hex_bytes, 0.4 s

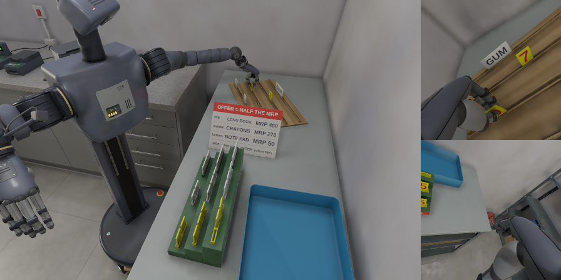R -393 486 333, 0 100 0, 61 0 -79, 96, tips 15 -12 123, 21 106 124, 4 106 125, -13 107 122, -28 104 102. L 236 738 1349, 2 100 1, -98 2 -18, 0, tips 15 -39 124, 23 -53 126, 6 -53 125, -10 -40 61, -21 -40 55. Base. Camera 1641, -1 66 76, 100 1 0

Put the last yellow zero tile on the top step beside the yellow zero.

8008008008008008000008008008008008008008008008008008008008008008008007FD7BF800800800FFF8008008008008008008008008008017F37DD7F57F87DD800800800
